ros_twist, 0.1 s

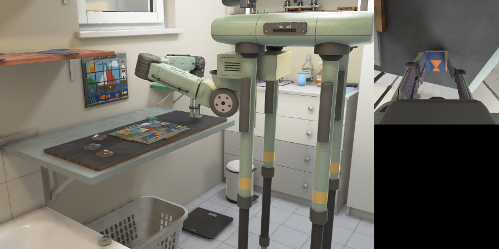R 538 -362 60, 0 0 -100, 14 -99 0, 46. Base. Camera -276 1239 490, 46 -85 -26, -88 -47 -2

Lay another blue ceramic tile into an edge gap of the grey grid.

twist: {linear: {x: 0.008, y: 0.188, z: 0.029}, angular: {x: -0.01, y: -0.01, z: -1.28}}
gripper: {position: 0.039}
cmd_vel: {linear: {x: 0.000, y: 0.000}, angular: {z: 0.00}}
